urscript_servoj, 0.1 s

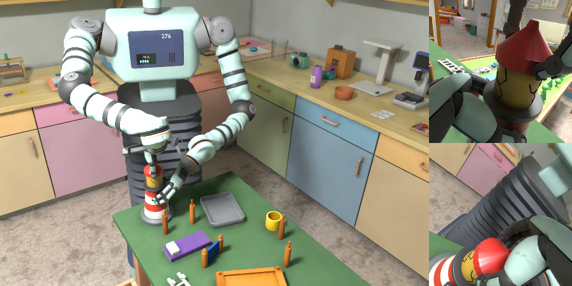R joints 77 22 -71 59 154 -132 -79, 450 -63 918, 0 1 -100, -100 1 0, 50, tips 13 7 104, 18 69 105, 4 70 105. L joints 25 18 -44 89 45 -33 65, 452 -59 831, -8 -82 -57, -100 10 0, 55, tips 14 -5 105, 18 -72 106, 4 -74 105. Torso joints 295. Base. Camera 1353 -94 1512, -85 20 -49, 23 97 1
servoj([1.3365, 0.3874, -1.2430, 1.0224, 2.6965, -2.3021, -1.3860]) # right
rq_move(98) # right
set_thumb([0.013, 0.007, 0.104]) # right
set_index([0.018, 0.069, 0.105]) # right
set_middle([0.004, 0.070, 0.105]) # right
servoj([0.4323, 0.3171, -0.7622, 1.5539, 0.7880, -0.5720, 1.1273]) # left
rq_move(79) # left
set_thumb([0.014, -0.005, 0.105]) # left
set_index([0.018, -0.072, 0.106]) # left
set_middle([0.004, -0.074, 0.105]) # left
set_torso([0.295])
set_base([0.000, 0.000, 0.0000])

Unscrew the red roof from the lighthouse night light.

servoj([1.3951, 0.3091, -1.3277, 0.9993, 2.7389, -2.5251, -1.5731]) # right
rq_move(150) # right
set_thumb([0.016, 0.046, 0.093]) # right
set_index([0.017, 0.046, 0.100]) # right
set_middle([0.004, 0.056, 0.102]) # right
servoj([0.4320, 0.3193, -0.7633, 1.5516, 0.7895, -0.5668, 1.1238]) # left
rq_move(126) # left
set_thumb([0.014, -0.036, 0.099]) # left
set_index([0.018, -0.054, 0.104]) # left
set_middle([0.004, -0.062, 0.104]) # left
set_base([0.000, 0.000, 0.0004])
